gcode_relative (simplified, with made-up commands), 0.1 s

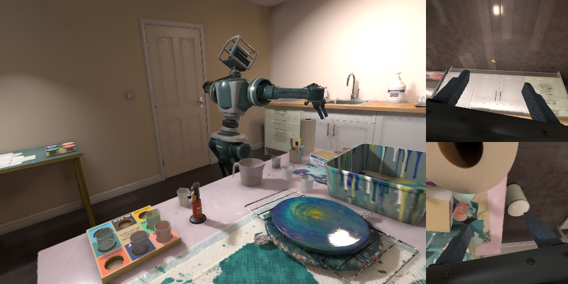R 436 -436 256, 9 -41 -91, 98 22 0, 86. L 408 246 389, 49 -13 -86, 26 97 0, 87. Base. Camera -1060 -1197 539, 56 78 -26, 80 -60 -7

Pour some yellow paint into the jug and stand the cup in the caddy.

T1 G91 G1 X-1.3 Y-23.0 Z-2.9 A0.6 B-0.1 C-8.2 S86.1
